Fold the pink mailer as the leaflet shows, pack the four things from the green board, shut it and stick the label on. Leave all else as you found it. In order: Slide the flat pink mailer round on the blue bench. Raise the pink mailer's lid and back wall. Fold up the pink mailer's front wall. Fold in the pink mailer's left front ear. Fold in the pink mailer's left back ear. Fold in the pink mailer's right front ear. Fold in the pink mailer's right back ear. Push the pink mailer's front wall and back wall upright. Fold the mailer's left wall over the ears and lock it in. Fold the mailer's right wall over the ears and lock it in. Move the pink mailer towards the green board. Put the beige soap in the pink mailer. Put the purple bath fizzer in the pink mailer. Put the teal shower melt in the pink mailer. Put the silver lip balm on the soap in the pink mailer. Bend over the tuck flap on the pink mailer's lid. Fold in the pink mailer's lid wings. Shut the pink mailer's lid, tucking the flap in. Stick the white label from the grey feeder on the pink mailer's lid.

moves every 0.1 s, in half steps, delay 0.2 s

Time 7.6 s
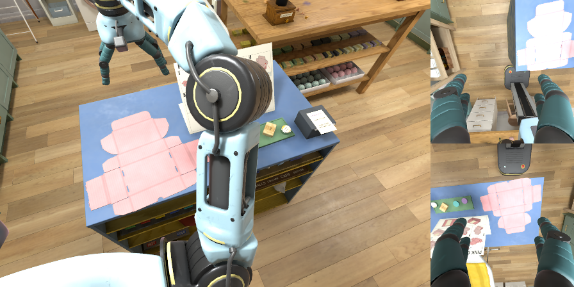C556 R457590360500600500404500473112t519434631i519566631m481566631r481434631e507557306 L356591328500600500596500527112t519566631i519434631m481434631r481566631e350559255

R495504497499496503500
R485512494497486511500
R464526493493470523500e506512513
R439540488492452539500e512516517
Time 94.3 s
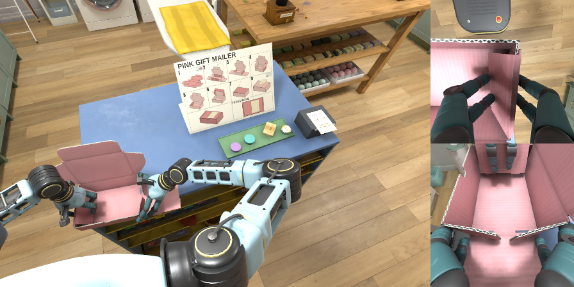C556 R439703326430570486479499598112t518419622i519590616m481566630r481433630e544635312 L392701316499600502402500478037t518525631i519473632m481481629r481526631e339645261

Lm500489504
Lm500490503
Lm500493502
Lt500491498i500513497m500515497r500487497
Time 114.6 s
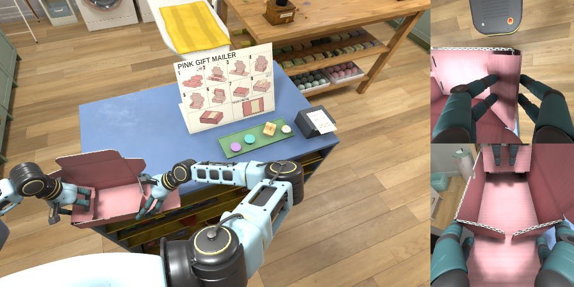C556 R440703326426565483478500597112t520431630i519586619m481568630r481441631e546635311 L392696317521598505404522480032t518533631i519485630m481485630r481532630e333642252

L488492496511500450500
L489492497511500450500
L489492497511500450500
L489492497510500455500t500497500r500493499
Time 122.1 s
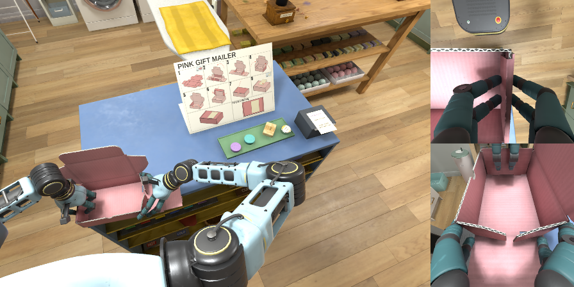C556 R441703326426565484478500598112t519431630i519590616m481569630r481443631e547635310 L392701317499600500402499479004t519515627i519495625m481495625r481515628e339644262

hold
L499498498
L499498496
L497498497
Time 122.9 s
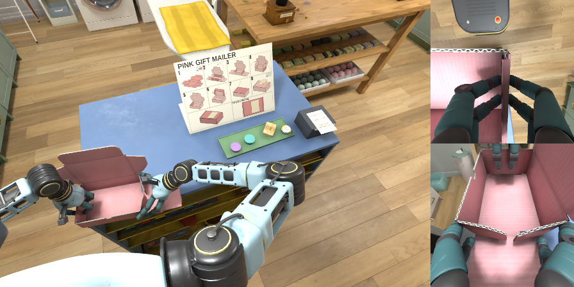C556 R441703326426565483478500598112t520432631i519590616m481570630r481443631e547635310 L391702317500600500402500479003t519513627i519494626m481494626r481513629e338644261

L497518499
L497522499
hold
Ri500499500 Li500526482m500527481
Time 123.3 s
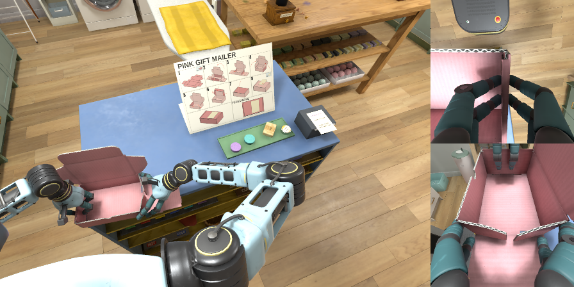C556 R441703326426565484478500598112t520432631i519590616m481570630r481443631e546635311 L390702317500600501402500479003t519513627i519494626m481494626r481513628e338643261

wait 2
L497512499t500490496i500514492m500514492r500481491
Ri500501499 L498506501t500499500i500499500m500499500r500499500
L500504500t500502500i500498500m500498500r500502500
L503504501t500504500i500496500m500496500r500504500
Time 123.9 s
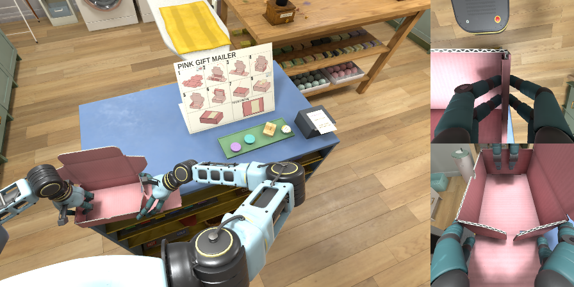C556 R441703326426565484478500598112t520432631i519589617m481570630r481443631e546635311 L390702317500600501402500479003t519513627i519494626m481494626r481513629e338644261

L505504503t500512502i500485503m500485503r500511501
L505504503t500526503i500469504m500469504r500524502
L505504503t500529502i500465503m500464503r500527501
Rm500499501 L504502501t500514501i500467500m500467500r500517501
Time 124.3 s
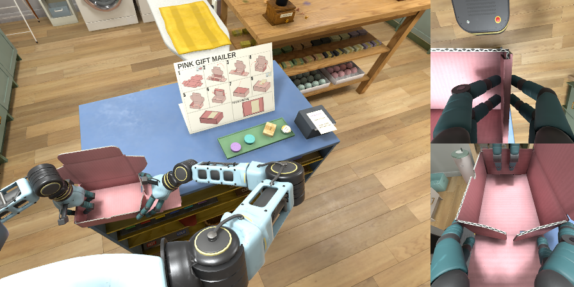C556 R440703326426565484478500598112t520432631i519590616m481570630r481443631e546635311 L391702317500600500402500479020t519521629i519485628m481486628r481520629e339644261

Ri500501499m500498501 L504502501t500501500i500487500m500487500r500506500
Rm500499501 L505502503i500499501m500501501r500499501
Rm500499500 L507502502i500507501m500508501
Ri500501499m500498500 L508502504t500491499i500517500m500516500r500485499
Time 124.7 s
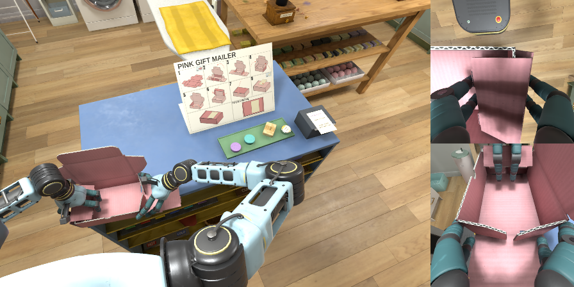C556 R440703326426565484478500598112t520432631i519590616m481569630r481443631e546635311 L392703318500600500402500479071t519541631i519454630m481454630r481540631e339644262

L509504503t500480497i500531495m500530495r500469493
L507504502t500478496i500533493m500532493r500465491
L507506502t500491498i500515497m500515497r500482495
Ri500499500m500500501 L509506501t500490498i500503500m500505499r500484496
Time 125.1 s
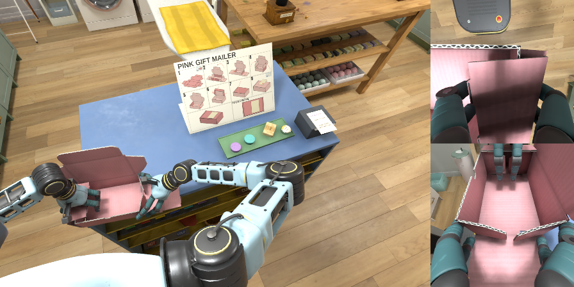C556 R440703326426565484478500598112t520432631i519590616m481569630r481443631e547635311 L392703318500600500402500479037t519528629i519475629m481475629r481527630e340645263

Ri500498501 L511508501t500494500i500492503m500493503r500490498
Ri500498502m500498502 L508512499t500496500i500490503m500490503r500493499
Ri500498501m500499501 L508520499t500498501i500491503m500489503r500495500
L506528500t500499501i500494502m500492502r500497500
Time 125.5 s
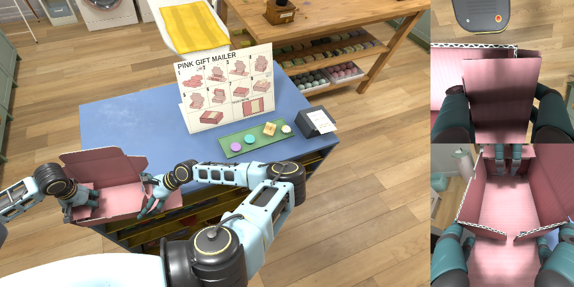C556 R441703326426565484479500598112t520432631i519590616m481569630r481443631e547635310 L392704319499600500402499479028t519526629i519481628m481485627r481525630e340645263

Ri500497502 Lt500500501i500496501m500494501r500498500
L504518499m500495500r500499500
Lm500496500
Lt500499500i500496501m500495501r500499501
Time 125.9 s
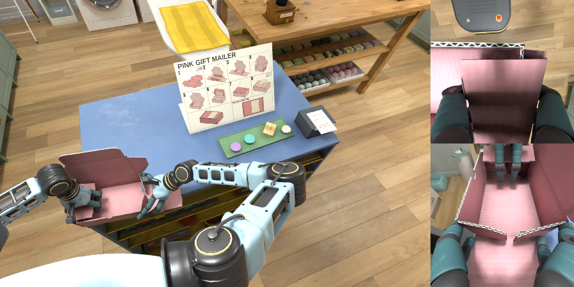C556 R441703326426565484479500598112t520432631i519589617m481569631r481443631e547635310 L393705319499600500402499479037t519527631i519474630m481475630r481527630e341646263

Lt499500500i500495501
Lt499500500m500495501
Lt500499500i500496501m500496501r500499500
L501510497t501500500i500498501m500499501
L501506497500500500500t501501500i500499500m500499500r500501499
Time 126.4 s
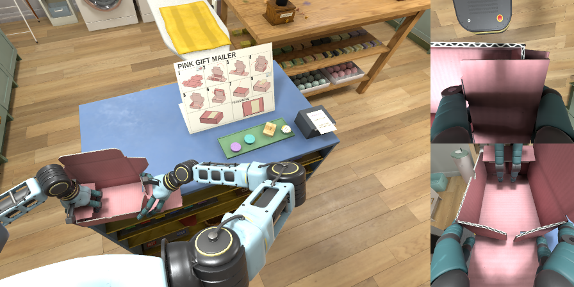C556 R441703326426565484479500598112t520432631i519589617m481569631r481443631e547635310 L394706319501600501402501479037t518528631i519475629m481474629r481528631e341646263

L501502497499500498500t500503500i500496500m500496500r500503499
L499498496t500505500i500493501m500493501r500505500
L501494496501500497500t500517500i500478501m500478501r500517500
Ri500501499m500500499 L501492496501500497500t500529499i500467501m500466500r500529499
Ri500502499m500503497 L501490496501500496500t500529498i500476501m500474500r500530498
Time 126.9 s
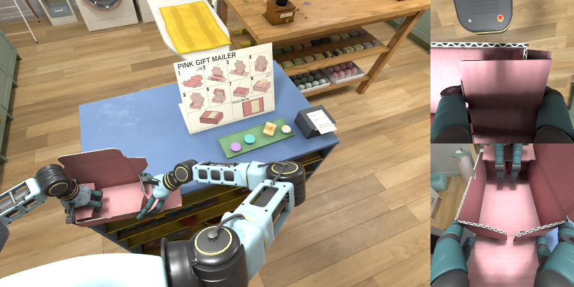C556 R441703326426565484478500598112t520432631i519589617m481569631r481443631e546635311 L394706319501600501402502479045t519533631i519471630m481471630r481532631e341646263

Ri500503498m500506496 L501488496t500512499i500487500m500487500r500514499
Rm500504497 L499488496501500496500t500499500i500498500m500498500r500502500
Ri500499501m500499500 L499488498t500494501r500495501
Ri500496503m500497502 L499486498501500497500t500491502i500512502m500513502r500485503
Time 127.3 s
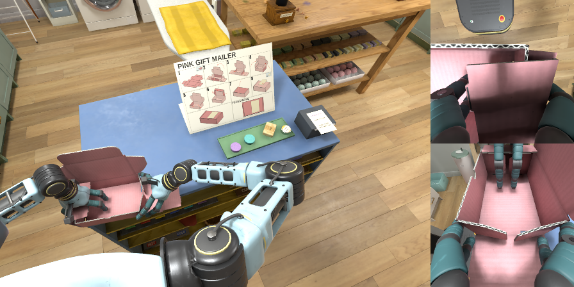C556 R440703326426565483478500598112t520432631i519592614m481572628r481444631e546635311 L394704319503600501402504480098t519560630i519446631m481444631r481559630e340645262

L501486497501500497500t500485502i500523501m500524501r500475502
L501486497501500496500i500519501m500520501r500479501
L501486496501500496500t500504499i500491499m500492499r500508499
L499486496502500493500r500518498
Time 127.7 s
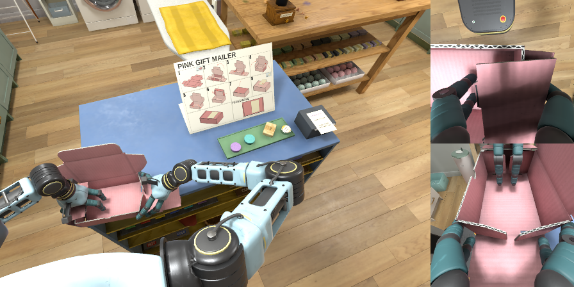C556 R440703326426565483478500598112t520432631i519591615m481570629r481444631e546635311 L394702318505600502402505480072t519547632i519459633m481459632r481542633e339645261

Rm500499501 L497484497502500493500r500521497
L497482497503500489500r500514497
Ri500497502 L499478496504500486500r500502499
L499478498504500480500r500497501
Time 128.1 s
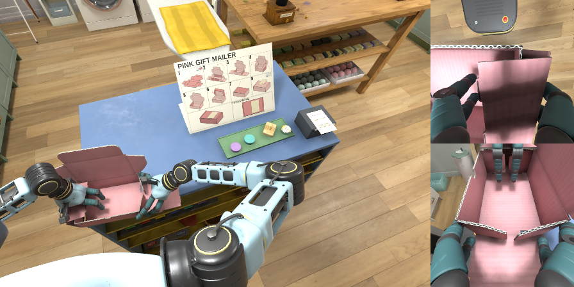C556 R440703326426565484478500598112t520432631i519591616m481570629r481444631e546635311 L394701318508600502402508480088t519553631i519449632m481449632r481554631e338644260

Ri500496502m500498500 L497476497505500475500r500495501
Ri500497502 L495472497506500467500
L490468495509500457500
L485466494512500448500
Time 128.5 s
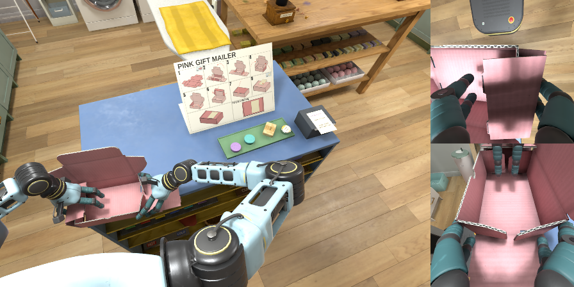C556 R440703326426565484478500598112t520432631i519588617m481569630r481444631e546635311 L394697318519598504404519480092t519554631i519446632m481446631r481556631e335642255

L481466494514500439500
L479468494514500428500
L477470495517500418500
L475472495518500414500
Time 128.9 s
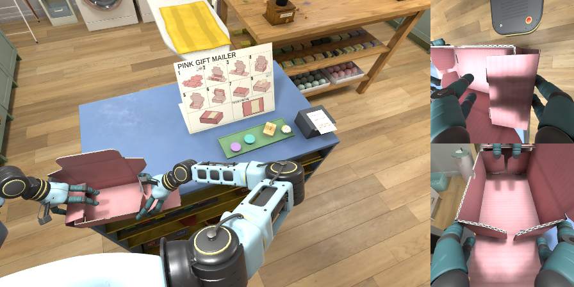C556 R440703326426565484478500598112t520432631i519588618m481568630r481444631e546635311 L393692318541591509411542482092t519554631i519446631m481446631r481555631e330640247

L473474496519498416500
L480480498515498436500
L487488500
Lr500498501
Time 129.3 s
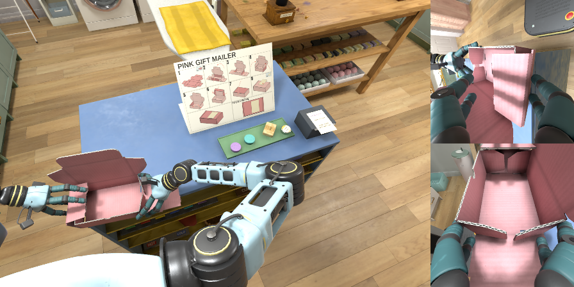C556 R440703326426565484478500598112t520432631i519588618m481568630r481444631e546635311 L390688317575564515437577487093t519554631i519446631m481446631r481555631e328639236

hold
hold
L501500497502500499500
Lr500497500
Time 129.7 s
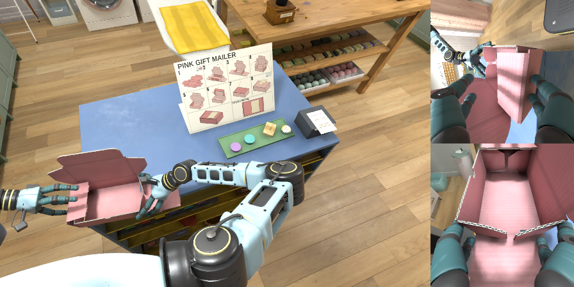C556 R440703326426565484478500598112t520432631i519588617m481568630r481444631e546635311 L388686317585550518451586490093t519554631i519446631m481446631r481555631e329641234

hold
hold
L502500499t500493501i500505500m500506500r500499500
L499502498t500487500i500511500m500512500r500501500
L499504498t500499500m500512500
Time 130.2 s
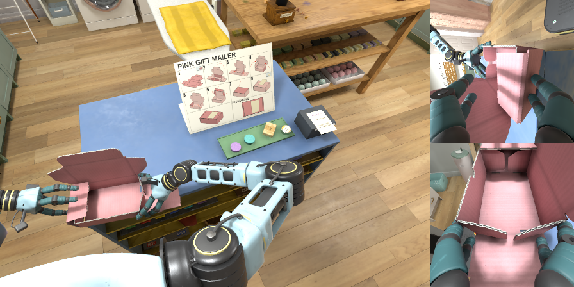C556 R440703326426565484478500598112t520432631i519588617m481568630r481444631e546635311 L388686317585550518451587490093t519554631i519446631m481446631r481554631e329641233

L499506498t500503500i500511500m500512500r500501500
L499506498499500503500i500511500m500512500
L497508499i500511500m500512500
L497506499i500511500m500512500
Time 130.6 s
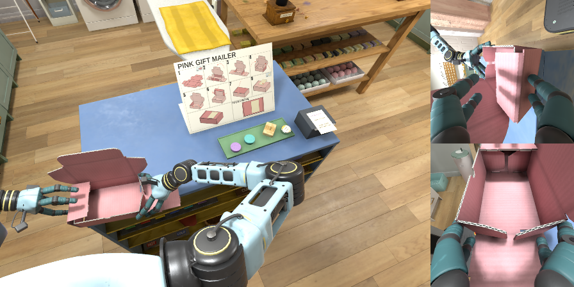C556 R440703326426565484478500598112t520432631i519588617m481568630r481444631e546635311 L388687317585550518451587490079t519552631i519457632m481459631r481555631e329641233

L497508499i500511500m500511500
Ri500502499m500501500 L499506498i500505500m500505500
Rt500507503i500503498 L499508496i500506500m500504500
Rt500511504i500504497 L499508496501500502500t500494501i500509498m500508498r500490502
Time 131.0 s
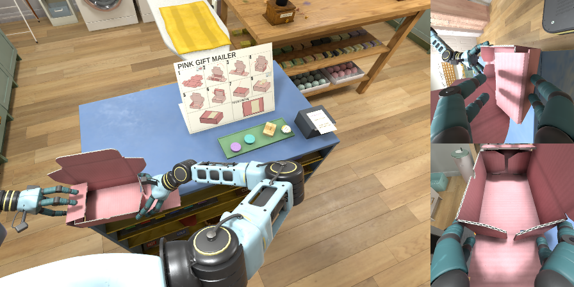C556 R440703326426565484478500598112t520433631i519588617m481568630r481444631e546635311 L387688317584551518450586490069t519553631i519468632m481471631r481555631e329642234

Rt500511504r500501500 L497508499m500509498
Rt500509503i500499501m500499501 L497506499t500493501i500508498m500508498r500489501
Ri500496503 L497506499t500495500i500506499m500506499r500492500
L497506499t500496499m500504499r500493499
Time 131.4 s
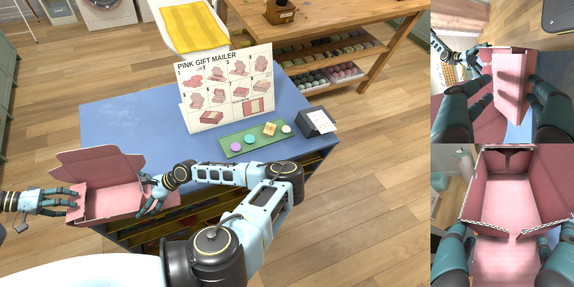C556 R440703326426565483478500598112t520439634i519593614m481570629r481444631e546635311 L387689317584552518449586490057t519549632i519477631m481478630r481550632e329642234

L499506498501500502500t500496499i500504499m500504499r500493499
L499506498t500495499i500505499m500505499r500493499
L499506496499500503500t500495499i500506499m500506499r500492499
L497506497t500495500i500506500m500506500r500492500
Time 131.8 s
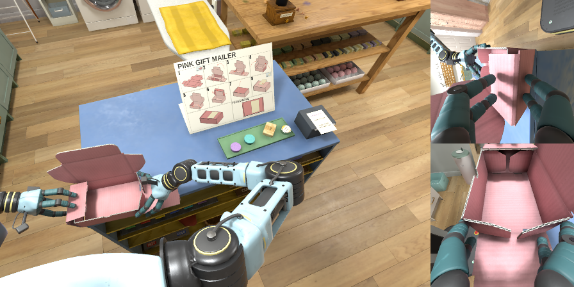C556 R440703326426565483478500598112t520441634i519591616m481570630r481445631e546635311 L386690317583552518449585490044t519543631i519483629m481484629r481543632e329642234

L497506497t500495500i500506500m500506500r500492500
Lt500494500i500506500m500506500r500492500
Lt500495500i500505499m500507499r500492499
Lt500495500i500506499m500507499r500491499
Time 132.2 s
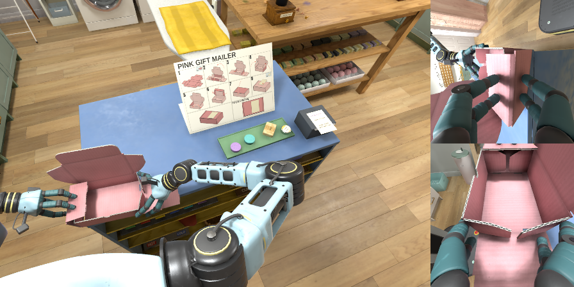C556 R440703326426565483478500598112t520441634i519591616m481570630r481445631e546635311 L386691317583553518448585489034t519538631i519488629m481489629r481538631e329642234

Lm500507498
hold
hold
Rt500493498i500501500m500497501r500495500
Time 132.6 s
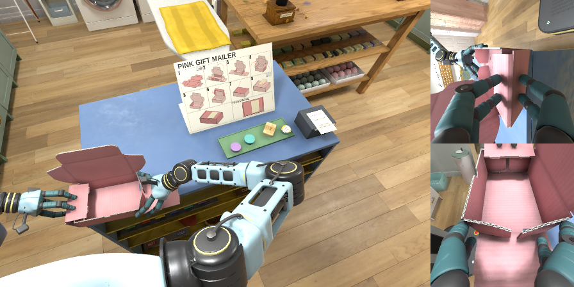C556 R440703326426565483478500598112t520441634i519591616m481570630r481445631e546635311 L385692317583553518448585489026t519534631i519492629m481492630r481536631e329642234

Rt500482492i500501499m500498500
Rt500471484i500501499r500495500
Rt500473483i500497502m500501499r500497500
Rt500491494i500495503m500501498
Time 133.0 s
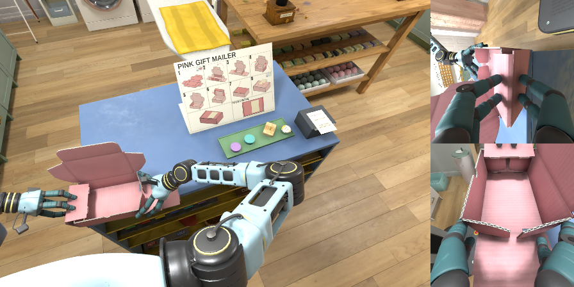C556 R440703326426565484478500598112t520434632i519593614m481568630r481441631e546635311 L385692317583553518448585489026t519534631i519492629m481492630r481535631e329642234

Rt500504503i500495503
Rt500509507i500496503m500500499
Ri500499501m500494501 Lt500496500
Ri500502499m500493502
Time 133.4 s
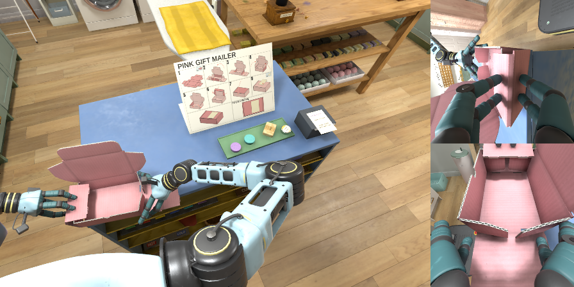C556 R440703326426565484479500598112t520414621i519589617m481568629r481438631e546635311 L385692316583553517448585489026t519535631i519492629m481492630r481535631e329642234

Ri500503498
Rt500501500i500503498m500496502
Rm500493503
Ri500500499m500491504
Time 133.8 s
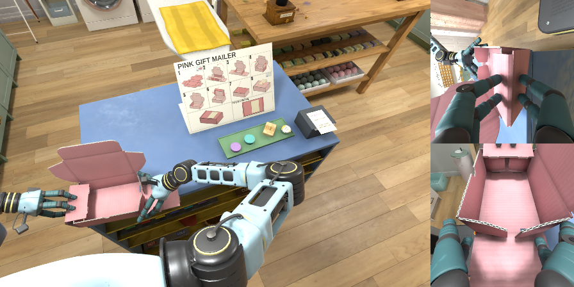C556 R440703326426565484479499598112t520420625i519592615m481565629r481438631e546635311 L385692316583553517448585489026t519534631i519492629m481492630r481535631e329642234

Ri500499501m500490504 L502500499m500506497
Ri500498501m500489504
R500496500m500489504 Lm500507497
R499494504m500490503
R499492515499500498500m500492501
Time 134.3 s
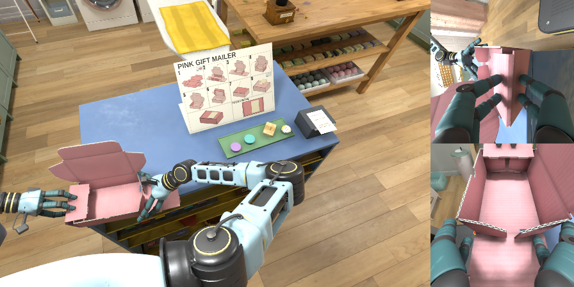C556 R440703326426565484478499598112t520421625i519592615m481561632r481438631e546635311 L386692317583553517448585489026t519534631i519492629m481492630r481535631e329642234

R499494521499500496500i500501499m500500498
R502496520500500494500i500503498m500506496 L511498501
R507498515501500491500t500499500m500508497e494488513 L518498503e500498506
R513500506503500491500t499494496m500505499 L526498502t500497499i500504498
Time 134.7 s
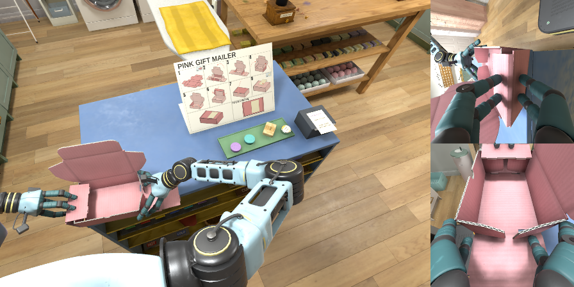C556 R440702328427566484478499598112t520421625i519590616m481554633r481438631e546635311 L386692317583553517448585489026t519534631i519492630m481492630r481535631e330642234

R514500504503500491500t499492494 L527498504
R511500503t499489491 L521498501
R506502500t499492493i500499501
R504506499
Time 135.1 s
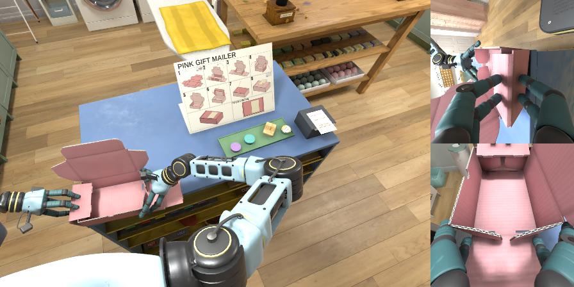C556 R442702330430570485478500598112t519414621i519593614m481562631r481438631e546633313 L389692317583553518448585489026t519534631i519492629m481492630r481535631e330643235

R501512497t500501501i500498502
Rt500503503i500497502
hold
L500500500
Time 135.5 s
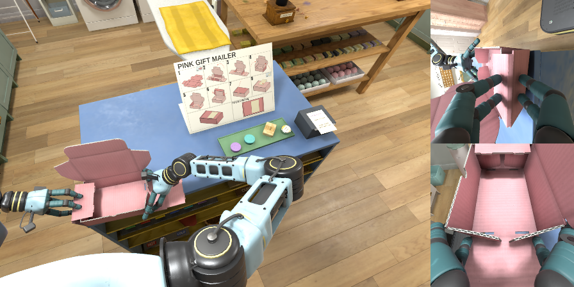C556 R442703330431570485478499598112t518409616i519593615m481562631r481438631e545633313 L390692317583553518448585489026t519534631i519492629m481492630r481535631e330643235

Rr500501500
hold
Ri500500501
Ri500499501r500502500
Lr500494500
hold
L501498502
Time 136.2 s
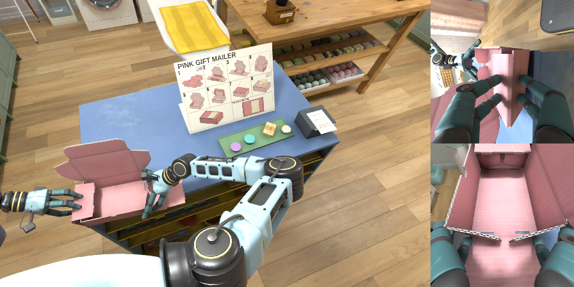C556 R442703330431570486478499598112t518411618i519592615m481562631r481438631e545633313 L390692317583553518448585489026t519534631i519492629m481492630r481535631e330643235

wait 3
R501506497 Lt500497500
hold
hold
Rt500505503i500491507r500500501
Rt500509506i500489509r500501502
Rr500502502
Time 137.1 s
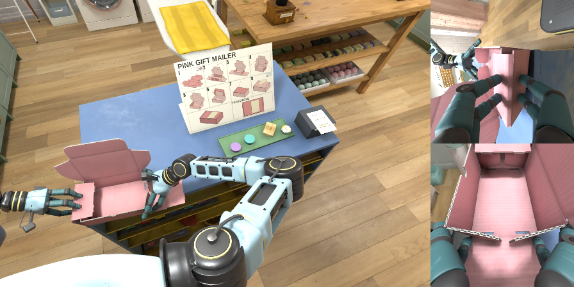C556 R442703330430570486479499598112t518412619i519591615m481562631r481438630e545633313 L390692318583553518448585489026t519534631i519492629m481493630r481535631e330643236

Rt500508505r500502502
Rt500510506r500503502
Rt500511506m500499501r500503501 Li500503499
Rt501510505r500502499
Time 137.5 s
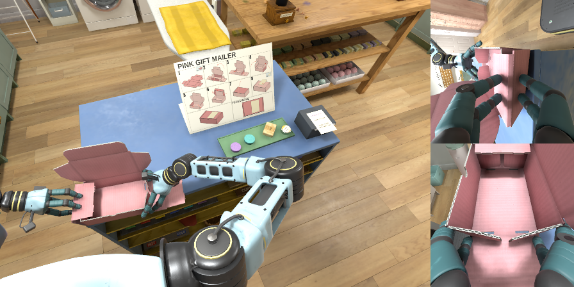C556 R442703330430570486479499598112t518419624i519588619m481562631r481438632e546633312 L390692318583553518448585489026t519534631i519492629m481493630r481535631e330643236

hold
Rt500494497m500500499r500499499
Rt499489493r500498499
Rt499485490m500499499
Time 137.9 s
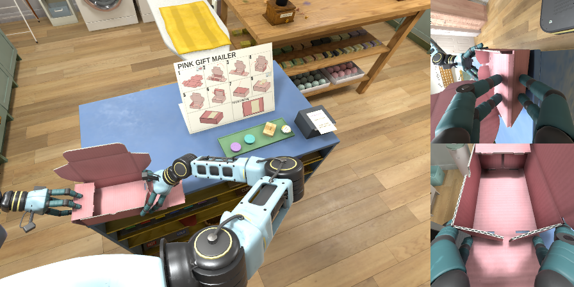C556 R442703330430570486479499598112t519426627i519587619m481562631r481439631e546633312 L390692318583553518448585489026t519534631i519492629m481493630r481536631e330643236

Rt499489492r500498499
Rt500498499
Rt500506505m500500501r500500501
Lt500499500i500492500m500492500r500499500
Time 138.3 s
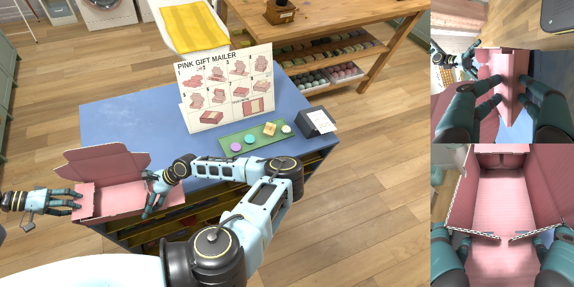C556 R442703330430570486479499598112t518410617i519587619m481561630r481437630e546633312 L390692318583553518448585489026t519534631i519492629m481493630r481536631e330643235

Lt500499500r500499500
Rt501507504r500501500 Lt500500499i500493499m500493499r500499500
Rt501507504m500501500r500501500 Lt500501500i500492499m500492499r500499500
Rt501506503r500502499 Lt500500501i500490500m500490500r500499500
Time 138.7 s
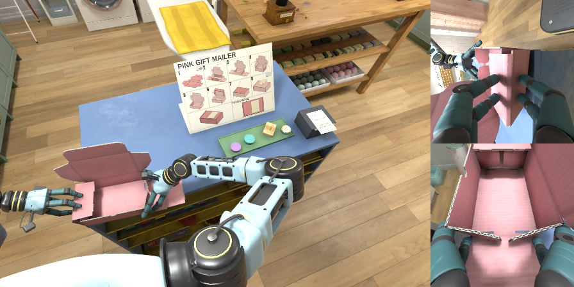C556 R442703330430570486479499598112t518416622i519587619m481562631r481438631e546633312 L390692318583553518448585489032t519534631i519487629m481487630r481536631e330643236

Rt500503501i500492505 Lt500500501i500489501m500489501r500499500
Rt500501500 Lt500499500i500488501m500488501r500499500
Ri501493505m500499499 Li500489500m500489500
hold
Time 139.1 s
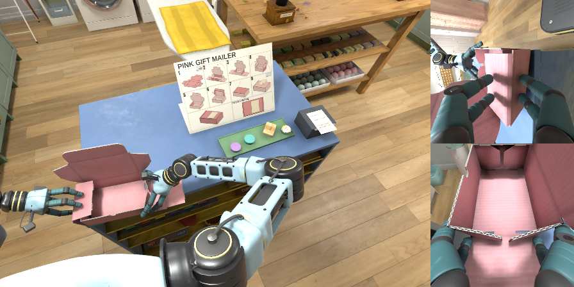C556 R442703330430570486479499598112t519421624i519586620m481562631r481439630e546633312 L390692318583553518448585489042t519535631i519477629m481477630r481536631e330643236

Lm500495500
Rm500499501r500500502
Rr500504503
Rm500497503r500506504
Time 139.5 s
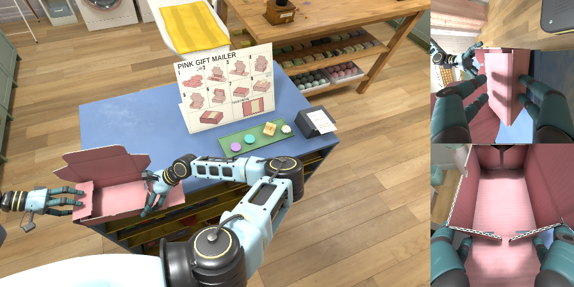C556 R442703330430570486479499598112t519420624i519586620m481562630r481439630e546633312 L390692318583553518448585489051t519535631i519468629m481468630r481536631e330643236

Rr500505503
Rr500504502
Rm500498501r500503501 L500500500
L498502507500498506500
L499502515497498511500
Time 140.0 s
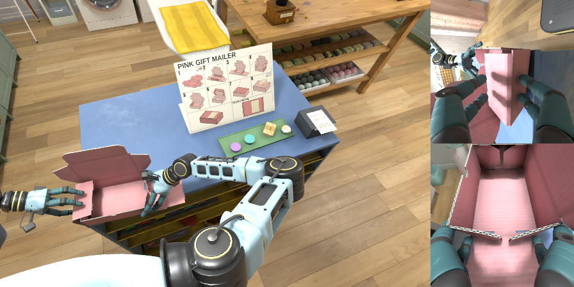C556 R443703330430570486479499598112t519420624i519585621m481562632r481439633e546633312 L390692318583553518448585489051t519535631i519467629m481468630r481536631e330643236

L497502522497498516500
L497502524495498518500
L497502524495498523500
L501502521494498527500
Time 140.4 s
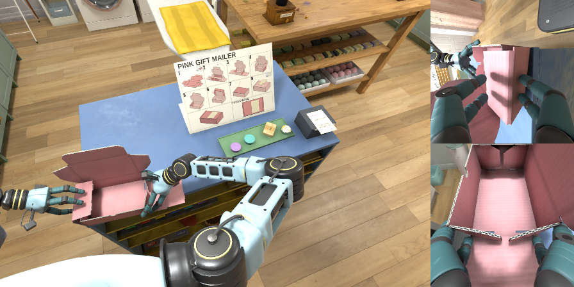C556 R442703330430570486479499598112t519420624i519585621m481562632r481439632e546633312 L390692319581557518445582488051t519535631i519467629m481468630r481536631e330643237

L505504515493498536500
L509506510492498540500
L510504505494498533500
hold
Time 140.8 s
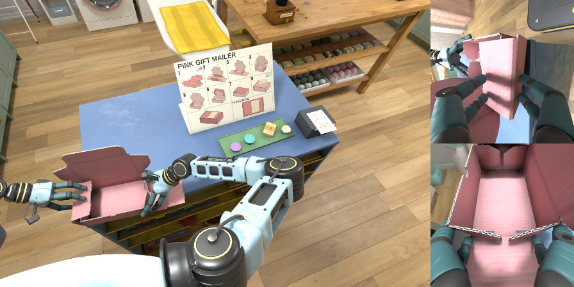C556 R442703330430570486479499598112t519420624i519585621m481562632r481439632e546633313 L389693323570569516432572485051t519535631i519467629m481468630r481536631e330642242

L503500501
hold
Lm500499500
hold
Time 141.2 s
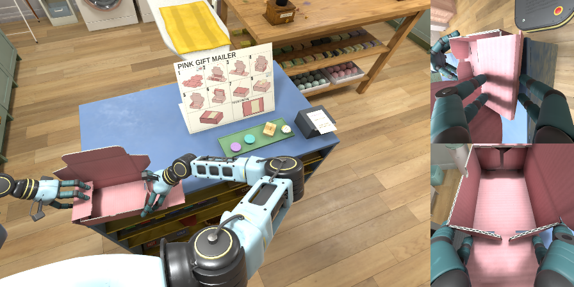C556 R442703330430570486479499598112t519420624i519585621m481562632r481439632e546633313 L390694323562577515425563483051t519534631i519467629m481468630r481535631e330641244

Lt500491500m500498500r500491499
Lt500482500m500499500r500489500
Lr500489500
Lt499484500m500501500r500490500
Lt499484499r500490500
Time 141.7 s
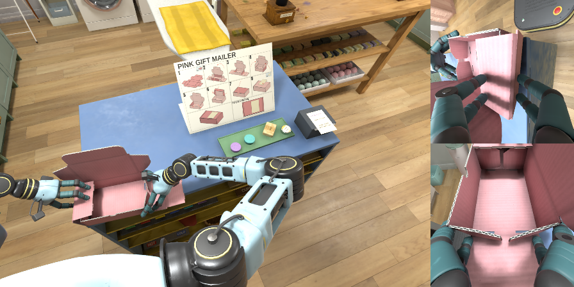C556 R442703330430570486479499598112t519420624i519585621m481562632r481439632e546633312 L390694324561577515424563483041t519525631i519467629m481466630r481528631e330641244

Lt499484498r500491500
Rm500502498r500498498 Lt500483496
Rm500506496r500494496 Lt500488495
L502498499500500500500t501494495m500503500
